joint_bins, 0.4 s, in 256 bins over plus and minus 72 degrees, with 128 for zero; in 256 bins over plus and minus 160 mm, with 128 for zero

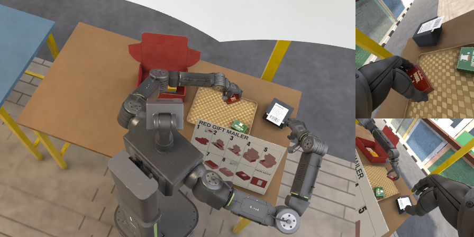R joints 66 71 -48 100 111 -65 -31, 521 -283 1152, 15 21 -97, 55 79 25, 37, tips 12 14 104, 18 64 106, 3 64 105, -11 63 102, -23 66 92. L joints 60 25 -73 74 52 -50 25, 626 58 885, -3 -6 -100, -90 44 0, 71, tips 13 1 105, 18 -82 106, 3 -83 106, -11 -82 102, -22 -79 90. Torso joints 771. Base. Camera -316 -361 2533, 35 29 -89, 70 -71 4

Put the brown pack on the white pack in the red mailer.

128 128 128 128 128 128 128 117 128 128 128 128 128 128 128 128 128 128 128 128 128 128 128 128 128 128 128 128 128 128 179 128 128 128 128 128 128 128 128 128 129 129 129 128 128 128 128 128 128 128
